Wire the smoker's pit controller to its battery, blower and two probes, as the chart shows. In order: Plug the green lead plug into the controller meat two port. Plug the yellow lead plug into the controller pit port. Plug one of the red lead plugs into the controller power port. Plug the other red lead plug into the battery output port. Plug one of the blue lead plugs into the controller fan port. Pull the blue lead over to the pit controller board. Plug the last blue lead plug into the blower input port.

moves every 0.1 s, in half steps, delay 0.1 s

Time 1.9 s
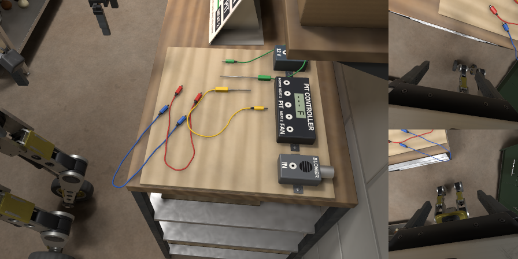C557 R409619342500600500495500400110e382577276 L433650445500600500495500400110e374587485

hold
B503500495
B512500483
B525499467
L506502497 B537498452
B545498440
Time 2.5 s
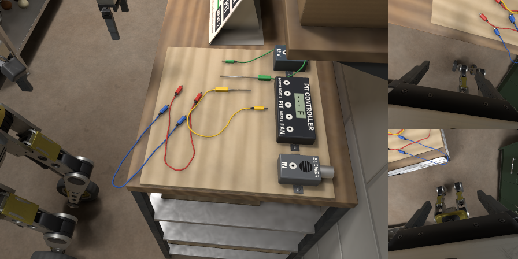C557 R413619336500600500489500401110e382577274 L444650437500600500489500401110e384587483

R501502496 B550497433
L500500498 B552497430
R499500498 B551497431
B547497437
B539498448
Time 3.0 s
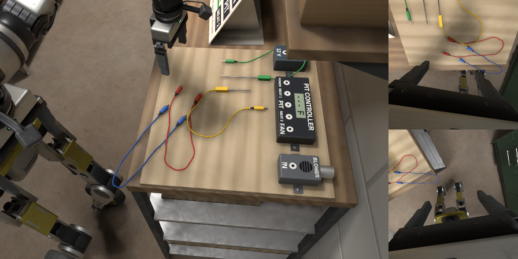C557 R429619311500600500464500407110e382577259 L484651402500600500464500407110e435587461

B529499461
B516499477
R497498504 L497498504
R497498504 L497498504
hold
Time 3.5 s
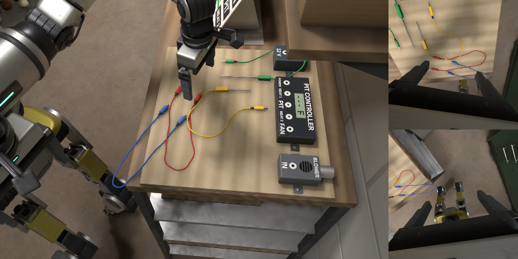C557 R433619301500600500455500411110e381577252 L497650385500600500455500411110e459587445

hold
hold
hold
hold
E505499
E526497
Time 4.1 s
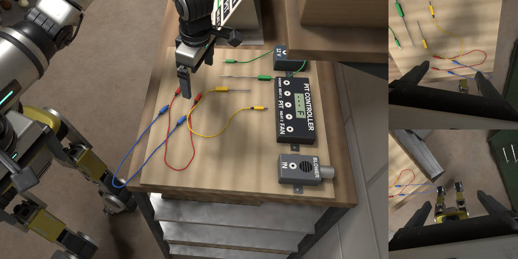C557 R432619301500600500455500411110e381577252 L496650386500600500455500411110e458587446

E558494
E587490
E602488
E596489
E570492
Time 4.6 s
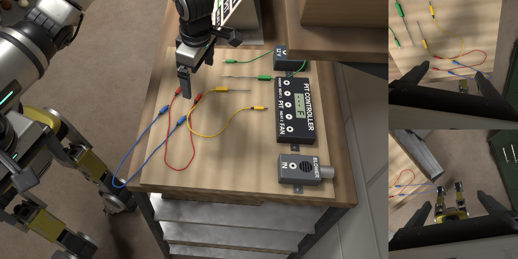C557 R432619301500600500455500411110e381577252 L496650385500600500455500411110e458587446

hold
hold
hold
hold
hold
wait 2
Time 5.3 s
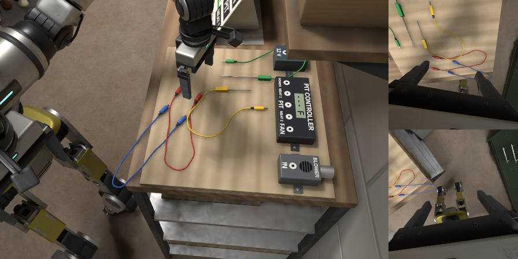C557 R432619301500600500455500411110e381577252 L496650385500600500455500411110e458587446

hold
L502500504500498500500
L505498512500496500500
L509496520500494498500
L511494527500492498500e487498511
L512492533500490500500e485496513
L514492539500488500500e483498517
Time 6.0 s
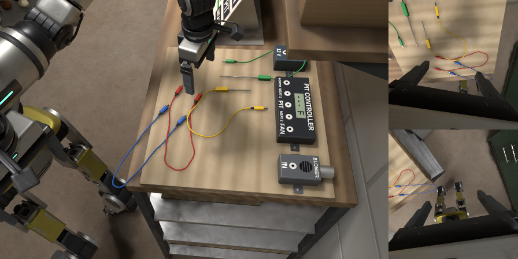C557 R432619301500600500455500411110e381577252 L498650389501600500459500409110e456587448

L515492549500486498500e481502521
L515492555500484498500e477504525
L515494559500482500500e477506527
L513496565500482502500e474508529
L510498569498480502500e472512531
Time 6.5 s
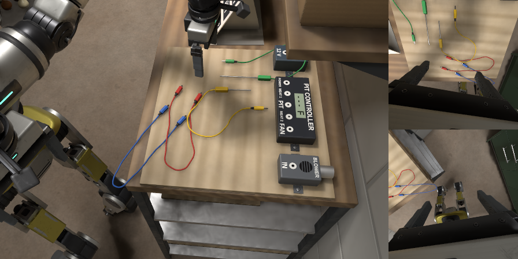C557 R432619301500600500455500411110e381577252 L502648402502600500472500404110e451588454

L506502570496480502500e470516532
L504506572496480504500e472520533
L500512572496480506500e474524531
L496518570494480508500e476530529
L493524566493482510500e476534529
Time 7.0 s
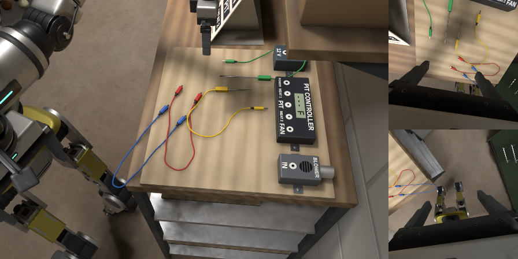C557 R432619301500600500455500411110e381577252 L503649422499600495490495401110e443593463

L489528559491482510500
L487534551491484512500e483542525
L486542545489486513500e487544521
L486546537489490513500e495544516
L487548527489492515500e499546512
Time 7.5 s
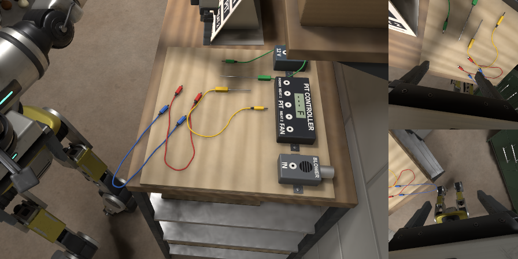C557 R432619301500600500455500411110e381577252 L500657437490598485507486401110e438604470

L487550517491494516500e506550508
L488550507491498516500e510550505
L488548499491500516500e514546501
L490546493491502516500e520542497
L495544490493506516500e522536493
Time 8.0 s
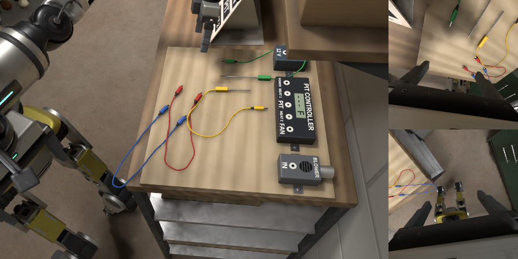C557 R432619301500600500455500411110e381577252 L497670441477594475514478403110e440617472

L497538486495508514500e529530487
L499532482497510514500
L501526480499510512500
L503522482501510510500e531522482
Re500496500 L505514484503512510500e531504480
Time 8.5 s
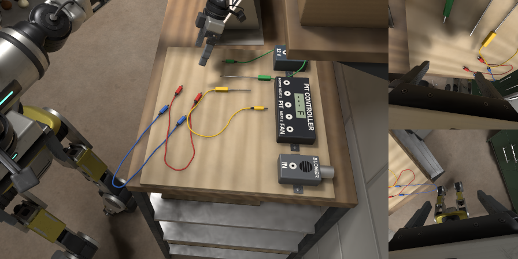C557 R432619301500600500455500411110e381577252 L496680437463589474510475404110e447625469

L509508486506512508500e533498480
L513500487508512508500e537494476
Re500498502 L515496489510514507500e535488474
L514494495510512505500e529488478
Re500498502 L512490499510508505500e523486479
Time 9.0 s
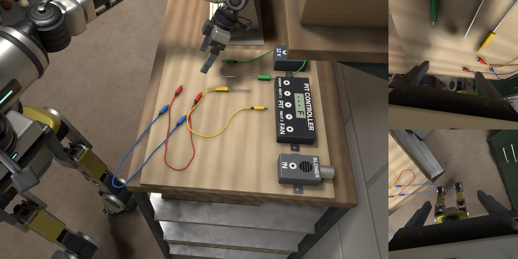C557 R432619301500600500455500411110e381577252 L499682433454587482501481402110e455625463

Re500498502 L512486501510508503500e521482481
L514482505510508501500e517482481
L514482507512506501500e515482483
L512480509512504501500e511482487
L512480507510504501500e511482487
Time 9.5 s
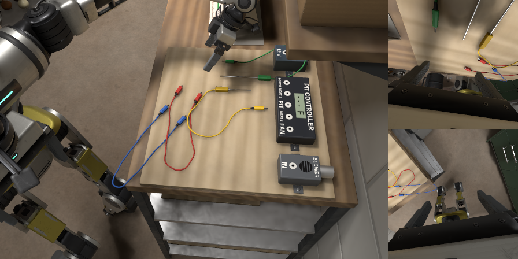C557 R432619301500600500455500411110e380577252 L502678434451587494494490401110e461621458

L510482509508504500500e509482488
L508484508508502500500e507484490
L508484508506502498500e504488494
L506488506506502498500e506492494
L504492504e502492496
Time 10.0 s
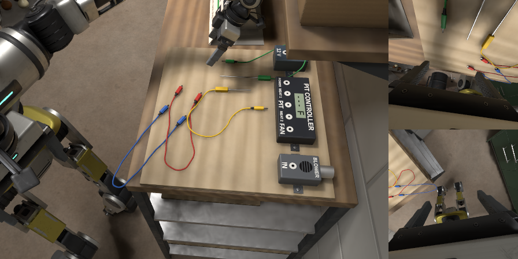C557 R432619301500600500455500411110e380577252 L505673436452587502491498400110e463617455

L502494502502500500500
hold
hold
L502498502500500500460
L512486507500500500460
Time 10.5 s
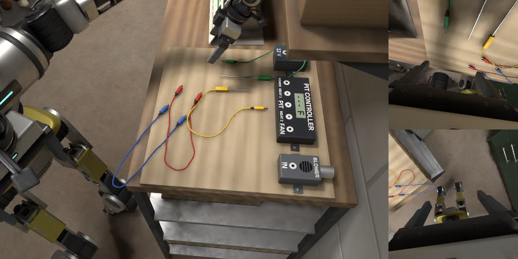C557 R432619301500600500455500411110e380577252 L505672437452588504491500400110e463616455

L525476513500500500460
L545486522500500500460
L558508531
L556536531
L547554524
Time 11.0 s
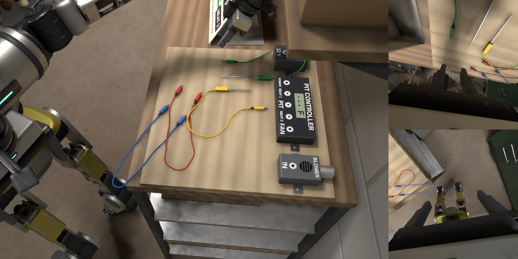C557 R432619301500600500455500411110e380577252 L514669441452587504491500400034e469615447

L529556516
L516546509
L506530504
L504514502
L502506500
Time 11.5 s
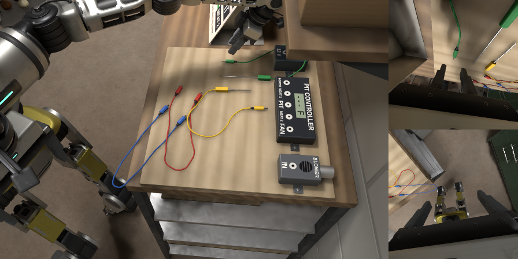C557 R432619301500600500455500411110e380577252 L521681445451587504491500400034e477623434

hold
L500500500
hold
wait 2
L500518500500500500492
L498536500
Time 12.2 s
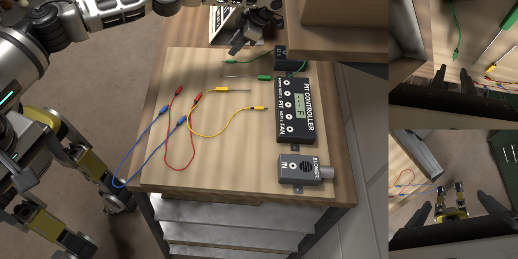C557 R432619301500600500455500411110e380577252 L521682445452587504491500400034e477624434

L498548500500502500500
L500550500
L500544500
L500532500
L500520500
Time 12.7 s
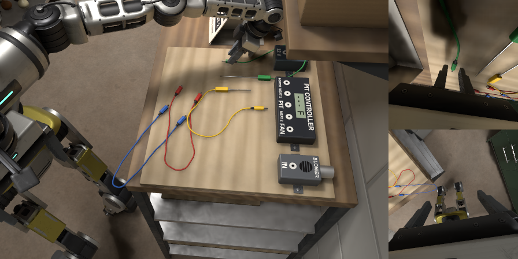C557 R432619301500600500455500411110e380577252 L521693445452587505490500400026e478631431

L500510500
L500506500
hold
hold
L500506500500500500474
hold
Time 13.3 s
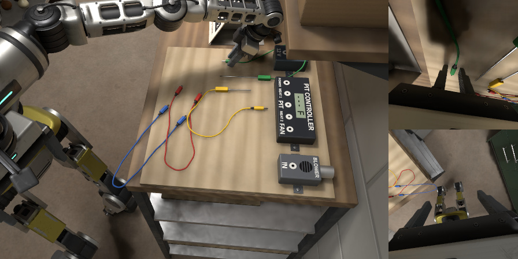C557 R432619301500600500455500411110e380577252 L521695445452588505490500400026e478633429

hold
hold
hold
hold
L502480496
L505454490498500496500
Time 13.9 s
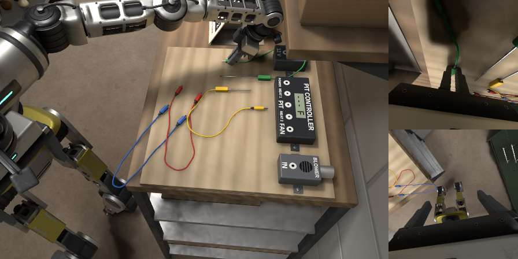C557 R432619301500600500455500411110e380577252 L521695445452588505490500400011e478633429

Re502500500 L509440480493502486500e477432561
L511444473487504475500e468434572
L516450461484504467500
L523454451478506459500
L529456439476508453500
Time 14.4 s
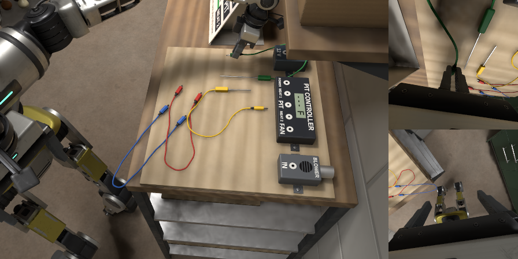C557 R432619301500600500455500411110e381577252 L525681438471596497487493401011e471619445

L534462430477508449500
L536470424479508447500
L538476422481508449500
L540482422483508449500
L542488422485508449500
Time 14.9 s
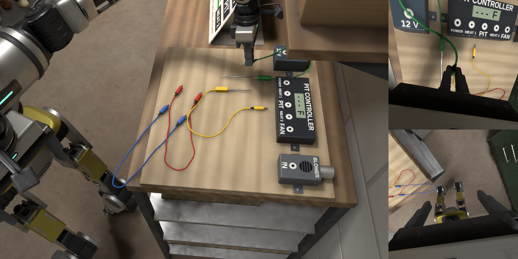C557 R432619301500600500455500411110e381577252 L534672418517596479473484405011e460618459

L542494422487508447500
L544498420489506445500e494500504
L546502424489506445500e506504496
L546506430491506445500e511506491
L541512438493504450500
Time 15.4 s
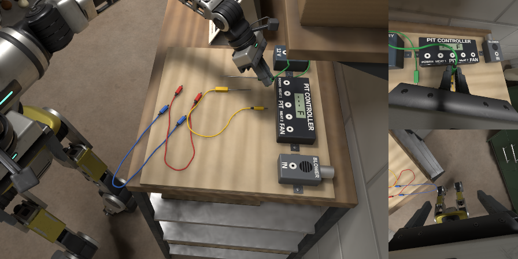C557 R432619301500600500455500411110e381577252 L546671398558574467461490408011e458619460

L539514444492502456500
L537520450494502462500
Re502500500 L536526460497502474500e528534469
L536528468499500486500
L527524481
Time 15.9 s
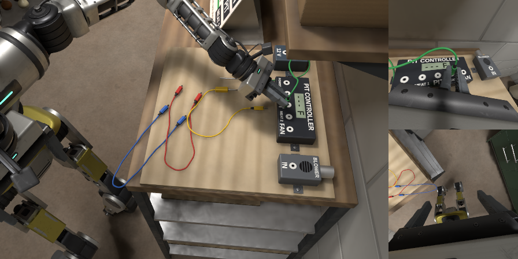C557 R432619301500600500455500411110e381577252 L556675384578550462457499410011e464624454

L513512491
L504504498
hold
hold
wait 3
L500500502
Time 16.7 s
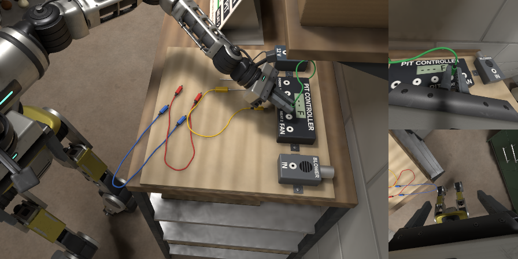C557 R432619301500600500455500411110e381577252 L559678382579549463457500409011e467627451

hold
L500500502
hold
hold
L500508498500500498500
L500514498
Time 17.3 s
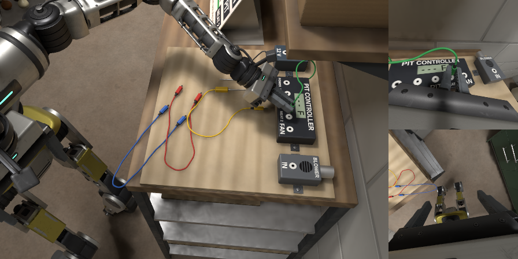C557 R432619301500600500455500411110e381577252 L559678383579548463458500409011e467627451

L500514498
L500510500
L500510500
L500512500
hold
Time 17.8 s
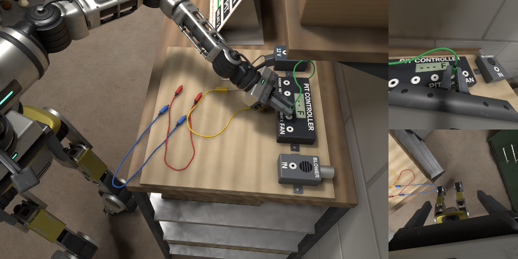C557 R432619301500600500455500411110e381577252 L559681382580548463457500409011e467629450

hold
hold
hold
L500512500
L500518500
L500522500
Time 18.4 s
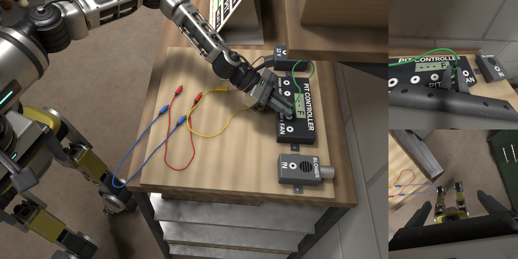C557 R432619301500600500455500411110e381577252 L559682382580547463458500409011e467630450

L498524502
L498528502
L498532502
L498534500
L498524500
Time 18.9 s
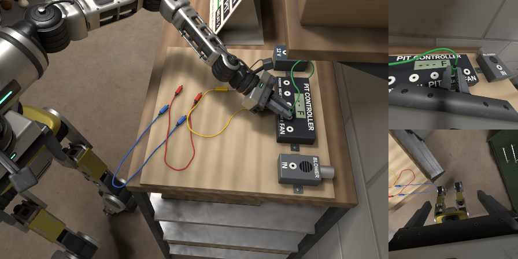C557 R432619301500600500455500411110e381577252 L559684382581545462457500409011e467632450

L498516500
L500506500
L500500500
L500496500
hold
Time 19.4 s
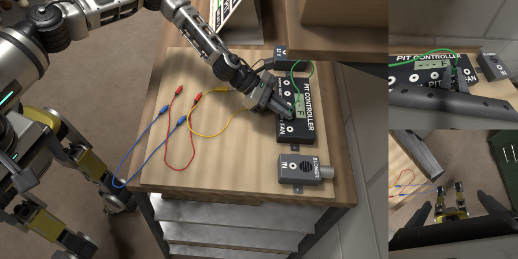C557 R432619301500600500455500411110e381577252 L559684382580548463457500409011e467631450

hold
L500496500500500500516
hold
hold
hold
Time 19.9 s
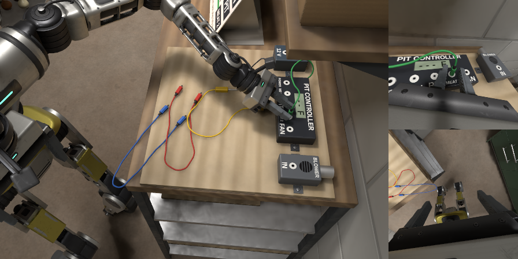C557 R432619301500600500455500411110e381577252 L559683382579548463457500410027e467630450

L496498502
L479486511
L461472520504502498500
L455468524524514491500
L459470522547524486508
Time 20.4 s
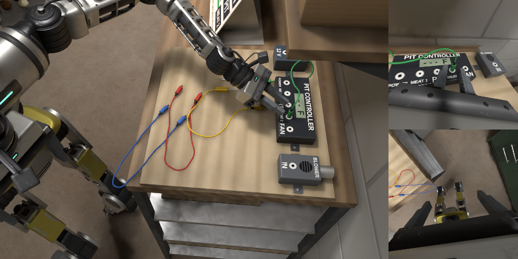C557 R432619301500600500455500411110e381577252 L553679385579548463456504410027e464629454

L469476516561532483500
Re500500500 L475482513567536481500e489474511
L481486513569538482500
L483486511567540483500
L485490511567542485500
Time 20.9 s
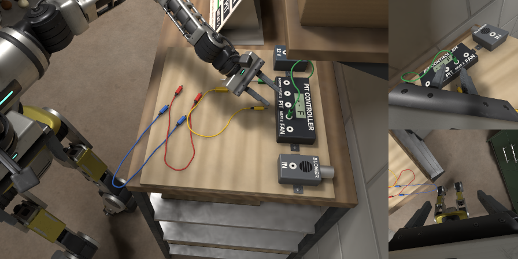C557 R432619301500600500455500411110e381577252 L546673389577556469438556446035e459622459

L485492511567542485500
L485492509569544486500
L487494509569546488500
L490496507565546489500
L492498508563546489500
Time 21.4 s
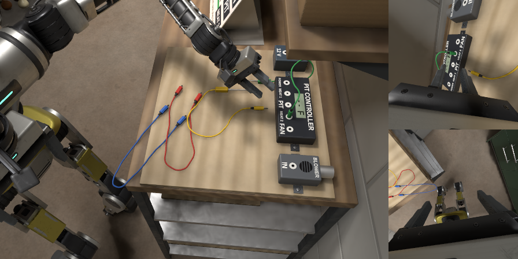C557 R432619301500600500455500411110e381577252 L542671392573564476438577516035e458620460

L492502508563548491500
L494504508565550491500
L494504506562550493500e506500494
L494508506560550495500
L496512506560550495500
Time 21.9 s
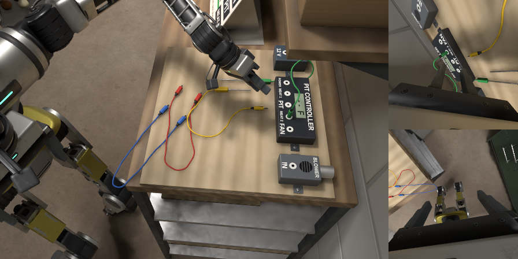C557 R432619301500600500455500411110e381577252 L540672394568571483465552578035e459618459

L498512506560552495500
L498518504554550499500
L498522504548544501500
L498528502536534500500
L498532502524524499500
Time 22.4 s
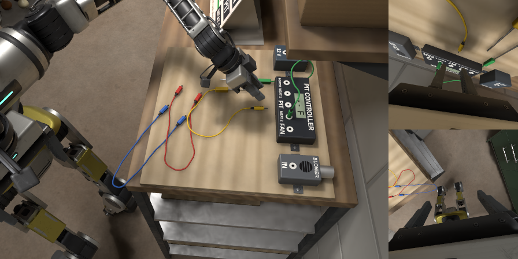C557 R432619301500600500455500411110e381577252 L539677395564576491506507600035e462617456

L500524500
L500514500504504500500
hold
hold
hold
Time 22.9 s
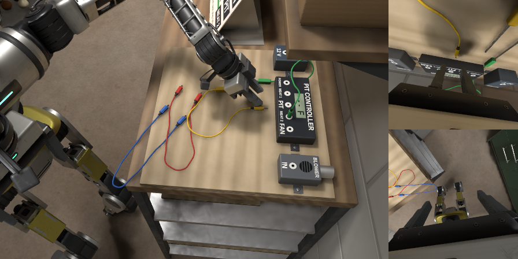C557 R432619301500600500455500411110e381577252 L539681395563577492514499599035e463617455

L500518502498494500492
L502536504498488500500
L502548504498484500500e513522489
L502548504498484498500e513530489
L500542504e511522489
